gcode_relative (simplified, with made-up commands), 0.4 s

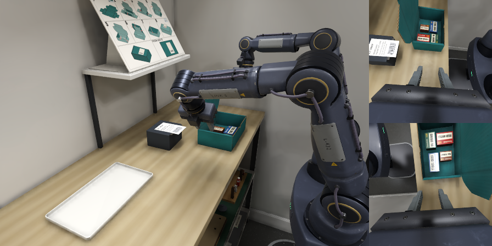R 463 -303 166, -3 23 -97, 100 0 -3, 41. L 493 105 165, -3 -60 -80, -100 0 3, 41. Base. Camera 213 815 528, 41 -81 -42, -90 -45 -1

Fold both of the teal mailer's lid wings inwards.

T1 G91 G1 X-0.2 Y-1.6 Z-0.4
T2 G91 G1 X-0.2 Y-1.6 Z0.2 A0.1 B0.0 C0.0 S40.8
M100 (base) -21.5 -50.7 -0.1
